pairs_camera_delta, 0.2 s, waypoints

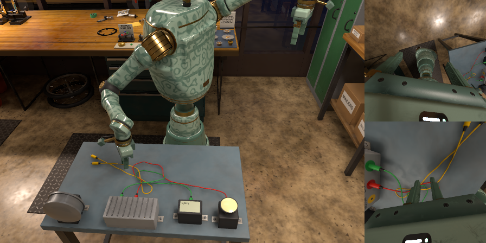R -249 182 1126, -7 81 58, -44 -55 71, 25. L 491 -361 1103, 4 76 65, -56 55 -62, 110. Base. Camera 937, -4 -76 -65

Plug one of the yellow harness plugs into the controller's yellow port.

R: position x=-100 y=-16 z=+39 rotation rx=+0.6 ry=+10.4 rz=+8.9 grip=+1 | L: position x=+0 y=+0 z=-1 rotation rx=+0.2 ry=-0.1 rz=+0.0 | base forward=+0 left=+0 turn_left=+0.0
